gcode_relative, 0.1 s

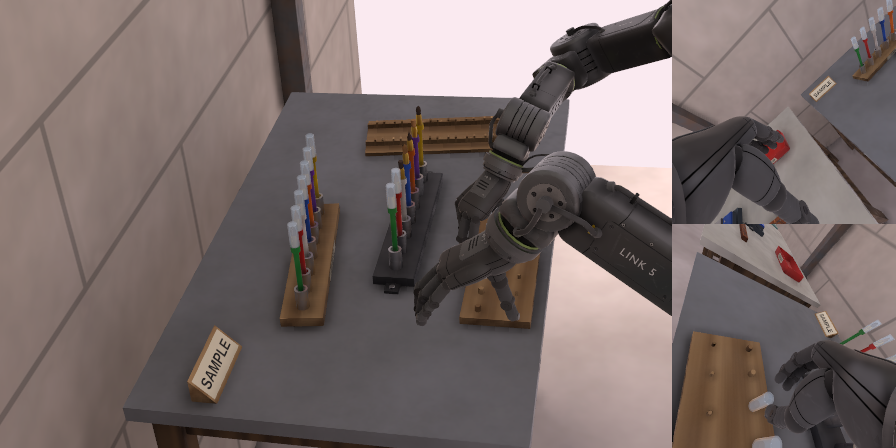R 404 -27 877, 0 0 -100, 66 75 0, 25, tips 13 21 104, 20 58 105, 5 58 105, -8 34 55, -18 32 50. L 363 437 1117, 0 0 -100, -100 0 0, 81, tips 13 10 103, 18 -89 104, 3 -90 105, -11 -90 102, -24 -88 86. Base. Camera 217 1435 1929, 23 -80 -56, -97 -22 -9

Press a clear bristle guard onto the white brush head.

T1 G91 G1 X0.0 Y0.0 Z0.0 A0.0 B0.0 C0.0 S25.0
